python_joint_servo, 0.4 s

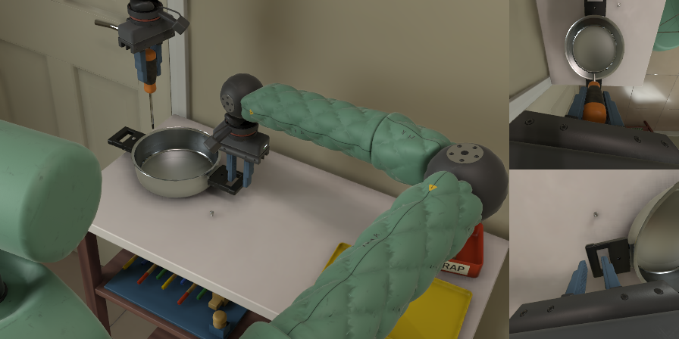R joints 99 17 -104 95 -82 78 -105, 754 109 61, 0 0 -100, -3 100 0, 27. L joints -43 131 46 105 116 -78 121, 749 335 249, 0 1 -100, -98 19 0, 28. Torso joints 546. Base. Camera -202 -455 972, 68 38 -62, 51 -86 4
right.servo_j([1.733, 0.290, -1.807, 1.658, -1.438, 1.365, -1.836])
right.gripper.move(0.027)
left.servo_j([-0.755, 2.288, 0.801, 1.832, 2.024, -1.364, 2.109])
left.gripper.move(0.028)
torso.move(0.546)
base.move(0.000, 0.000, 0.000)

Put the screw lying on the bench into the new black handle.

right.servo_j([1.782, 0.289, -1.813, 1.694, -1.395, 1.366, -1.453])
left.gripper.move(0.000)
